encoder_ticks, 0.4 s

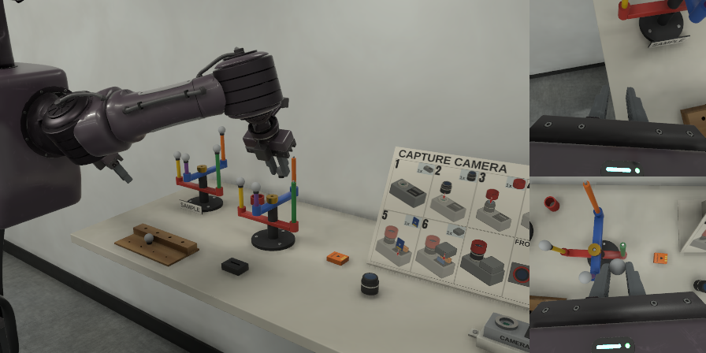R joints 124 64 -122 112 -60 -6 -51, 559 -282 1081, 50 7 -87, 12 -99 -1, 23. L joints 99 74 -116 115 -43 -16 -72, 524 284 964, 51 -15 -85, -28 -96 0, 25. Torso joints 781. Base. Camera -416 -997 1483, 74 58 -33, 61 -79 -3
3460,2774,659,3321,1365,1981,1472,23,3176,2892,732,3357,1560,1864,1223,25,781,0,0,2048

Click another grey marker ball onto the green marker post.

3448,2760,662,3274,1377,1995,1446,0,3176,2892,732,3358,1560,1864,1223,25,781,0,0,2048
